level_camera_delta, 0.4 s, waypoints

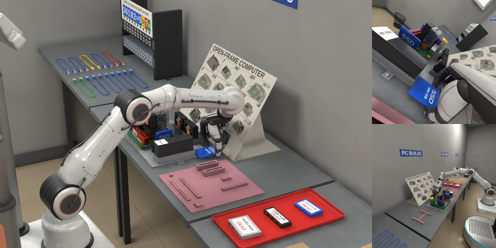R 101 1066 2058, 6 100 4, -45 -1 89, 41, tips 21 22 177, 21 107 178, 9 61 93, -14 58 83, -30 58 75. Base. Camera 1888, 0 42 91, 100 0 0

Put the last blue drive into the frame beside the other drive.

R507474485500512500486t501520497i502481497m500502497r499502497l500501497
